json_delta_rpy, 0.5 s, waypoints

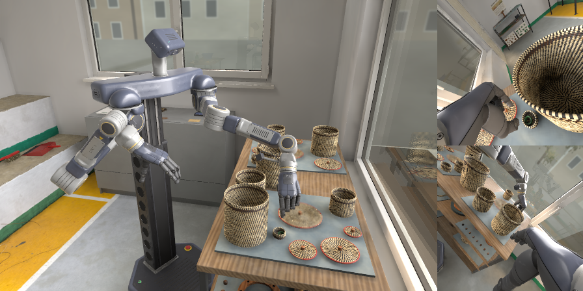R 360 -279 262, 2 3 -100, 71 70 3, 96, tips 15 -12 123, 21 106 124, 4 106 125, -13 107 122, -28 104 102. L 669 12 122, 2 -3 -100, -58 81 -4, 16, tips 15 -25 124, 15 -68 126, 7 -44 75, -10 -41 66, -21 -39 59. Base. Camera 1110 -789 752, -63 67 -39, 73 68 -1

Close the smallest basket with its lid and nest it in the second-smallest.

{"right": {"position": {"x": -0.3, "y": -0.1, "z": 0.2}}, "left": {"position": {"x": -20.5, "y": 61.5, "z": 93.7}, "rotation": {"roll": -0.2, "pitch": 0.3, "yaw": 15.8}, "thumb": {"thumb_x": -0.1, "thumb_y": -0.6, "thumb_z": 0.0}, "index": {"index_x": -0.1, "index_y": 0.1, "index_z": 0.0}, "middle": {"middle_x": 0.0, "middle_y": -0.1, "middle_z": 0.2}, "ring": {"ring_x": 0.0, "ring_y": -0.1, "ring_z": -0.3}, "little": {"little_x": -0.4, "little_y": 0.1, "little_z": -0.9}}, "base": {"forward": 0.0, "left": 0.1, "turn_left": 0.0}}
